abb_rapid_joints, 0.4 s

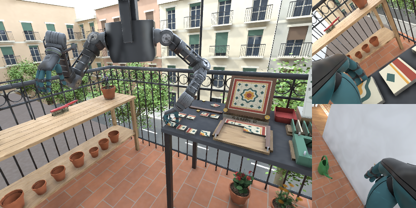R joints 33 26 -14 116 25 -103 23, 557 -244 375, 0 0 -100, 100 0 0, 96, tips 15 -12 123, 21 106 124, 4 106 125, -13 107 122. L joints -10 52 -26 104 80 -75 -103, 258 271 14, 0 -1 -100, 49 87 -1, 54, tips 15 -11 124, 24 -81 126, 7 -80 125, -10 -40 67. Torso joints 488. Base. Camera 1209 273 533, -93 -10 -36, -8 99 -6
T_ROB_R: MoveAbsJ [33.0,26.1,-13.9,115.7,24.9,-103.4,23.3], vmax, fine, tool0;
T_ROB_R: g_MoveTo 96.0;
T_ROB_R: Set_thumb [15.0,-12.0,123.1];
T_ROB_R: Set_index [21.1,105.6,124.2];
T_ROB_R: Set_middle [4.0,106.3,125.3];
T_ROB_R: Set_ring [-12.5,106.7,121.6];
T_ROB_L: MoveAbsJ [-10.4,51.5,-25.8,104.2,79.6,-74.9,-102.7], vmax, fine, tool0;
T_ROB_L: g_MoveTo 54.2;
T_ROB_L: Set_thumb [15.5,-11.2,124.3];
T_ROB_L: Set_index [24.4,-80.9,125.7];
T_ROB_L: Set_middle [6.8,-79.9,125.3];
T_ROB_L: Set_ring [-9.9,-40.3,66.6];
Set_torso [488.1];
Set_base [0.0,0.0,0.0];

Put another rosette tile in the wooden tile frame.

T_ROB_R: MoveAbsJ [33.0,26.2,-13.8,115.7,25.0,-103.5,23.2], vmax, fine, tool0;
T_ROB_L: MoveAbsJ [-10.3,51.4,-25.9,103.9,79.4,-74.7,-102.9], vmax, fine, tool0;
T_ROB_L: g_MoveTo 34.8;
T_ROB_L: Set_thumb [17.4,-46.0,116.8];
T_ROB_L: Set_index [22.3,-63.8,122.9];
T_ROB_L: Set_middle [5.5,-63.8,121.2];
T_ROB_L: Set_ring [-9.9,-40.4,62.1];
